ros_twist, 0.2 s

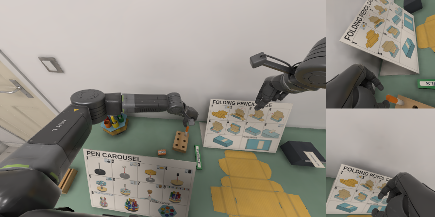R 401 -301 401, 0 0 -100, 91 -42 0, 11, tips 15 28 124, 15 66 125, 6 43 74, -10 40 66, -21 39 60. L 477 -102 154, 0 0 -100, -56 83 0, 12, tips 15 -28 124, 15 -66 126, 6 -43 74, -10 -40 66, -21 -40 59. Base. Head 5 46. Camera 72 5 689, 69 6 -72, 9 -100 0

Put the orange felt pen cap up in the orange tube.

right_twist: {linear: {x: 0.000, y: 0.000, z: 0.000}, angular: {x: 0.00, y: 0.00, z: 0.00}}
right_gripper: {position: 0.011}
right_thumb: {thumb_x: 0.000, thumb_y: 0.000, thumb_z: 0.000}
right_index: {index_x: 0.000, index_y: 0.000, index_z: 0.000}
right_middle: {middle_x: 0.000, middle_y: 0.000, middle_z: 0.000}
right_ring: {ring_x: 0.000, ring_y: 0.000, ring_z: 0.000}
right_little: {little_x: 0.000, little_y: 0.000, little_z: 0.000}
left_twist: {linear: {x: -0.004, y: 0.002, z: 0.000}, angular: {x: 0.00, y: 0.00, z: 0.00}}
left_gripper: {position: 0.012}
left_thumb: {thumb_x: 0.000, thumb_y: 0.000, thumb_z: 0.000}
left_index: {index_x: 0.000, index_y: 0.000, index_z: 0.000}
left_middle: {middle_x: 0.000, middle_y: 0.000, middle_z: 0.000}
left_ring: {ring_x: 0.000, ring_y: 0.000, ring_z: 0.000}
left_little: {little_x: 0.000, little_y: 0.000, little_z: 0.000}
cmd_vel: {linear: {x: 0.000, y: 0.000}, angular: {z: 0.00}}
head: {pan: 0.00, tilt: 0.00}
